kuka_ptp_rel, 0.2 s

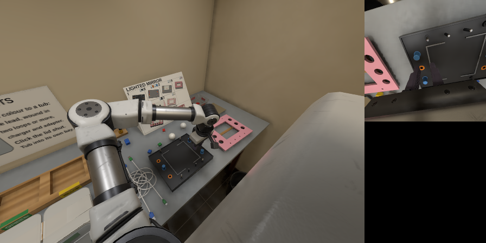R joints -2 107 95 119 86 82 62, 505 -360 69, 17 0 -99, -2 100 -1, 26. Torso joints 572. Base. Head -38 40. Camera 237 -52 573, 60 -47 -65, -62 -79 0

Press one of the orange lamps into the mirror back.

PTP_REL {A1 -6.81, A2 -0.17, A3 -0.26, A4 0.25, A5 0.49, A6 -0.75, A7 6.37}
GRIP(28.8)
